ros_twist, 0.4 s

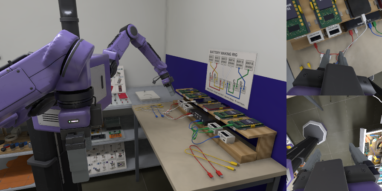R 279 -360 315, 0 0 -100, 42 -91 0, 94. L 396 645 168, 45 -3 -89, -7 -100 0, 29. Base. Camera 479 -655 556, -22 93 -30, 97 22 -1

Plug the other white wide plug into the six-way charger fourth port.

right_twist: {linear: {x: 0.000, y: 0.000, z: 0.000}, angular: {x: 0.00, y: 0.00, z: 0.00}}
right_gripper: {position: 0.094}
left_twist: {linear: {x: -0.057, y: 0.106, z: -0.109}, angular: {x: 0.00, y: -0.01, z: -0.03}}
left_gripper: {position: 0.029}
cmd_vel: {linear: {x: 0.000, y: 0.000}, angular: {z: 0.000}}
